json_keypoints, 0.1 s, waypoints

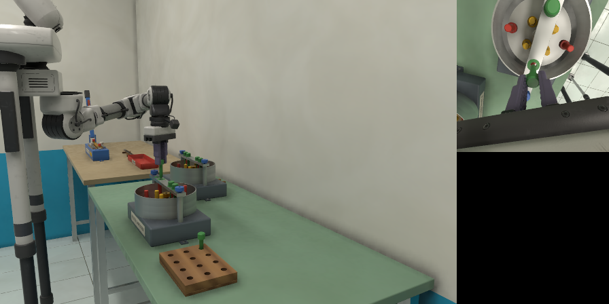R 546 -118 1041, 0 -1 -100, -79 -61 1, 19. Base. Camera 322 -1365 1290, 35 92 -17, 94 -35 1
{"arm": {"points": [546.4, -116.3, 1160.9, 561.7, -105.6, 1040.7, 530.4, -129.7, 1041.1]}, "base": [0.0, 0.0, 0.000]}

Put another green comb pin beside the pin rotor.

{"arm": {"points": [546.7, -116.4, 1139.7, 557.9, -108.7, 1019.6, 534.5, -126.7, 1019.9]}, "base": [-0.2, -0.3, 0.000]}
